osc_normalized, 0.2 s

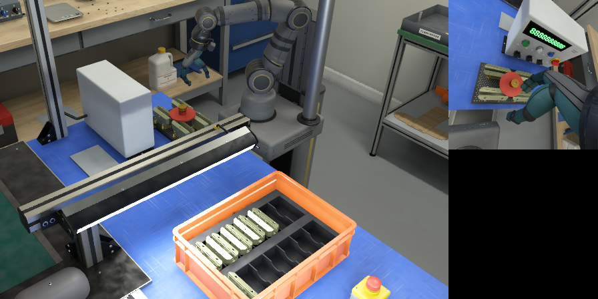R 287 -82 211, -30 23 -93, 74 -55 -38, 55, tips 12 5 104, 18 73 105, 3 73 105. Base. Camera 1262 1124 1051, -55 -59 -59, -75 66 3

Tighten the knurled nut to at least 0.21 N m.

done
